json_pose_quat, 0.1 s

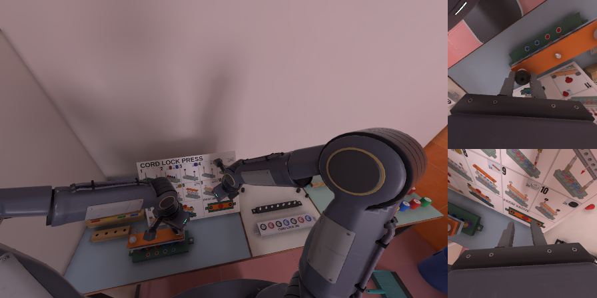R 443 -77 160, 33 19 -93, 50 -87 0, 32. L 349 108 130, 0 0 -100, 57 82 0, 29. Base. Camera 56 -15 735, 76 -14 -64, -18 -98 0
{"right": {"position": [0.443, -0.077, 0.160], "rotation": [0.049, -0.948, -0.255, -0.186], "gripper": 0.032}, "left": {"position": [0.349, 0.108, 0.130], "rotation": [0.002, -0.300, -0.954, -0.001], "gripper": 0.029}, "base": [0.000, 0.000, 0.000]}

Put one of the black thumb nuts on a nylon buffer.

{"right": {"rotation": [0.048, -0.948, -0.254, -0.186]}, "left": {"position": [0.350, 0.108, 0.130], "rotation": [0.002, -0.351, -0.937, -0.001], "gripper": 0.044}}
